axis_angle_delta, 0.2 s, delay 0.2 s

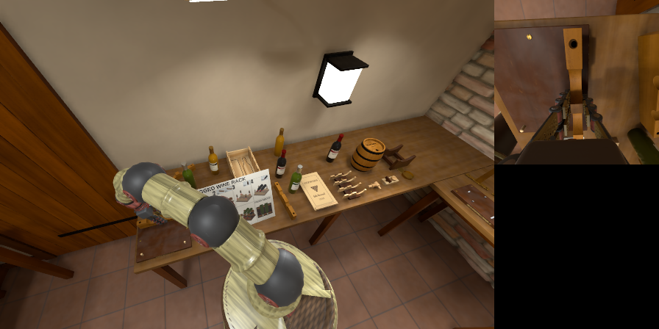R 684 88 869, -12 -19 -97, 85 -53 0, 22. Base. Camera 33 135 1867, 42 -50 -76, -76 -65 1

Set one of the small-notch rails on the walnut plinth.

position: -0.1 0.0 -0.1; rotation: -0.99 0.12 0.03 0.1; gripper: 3.6
base: 0.0 0.0 0.0
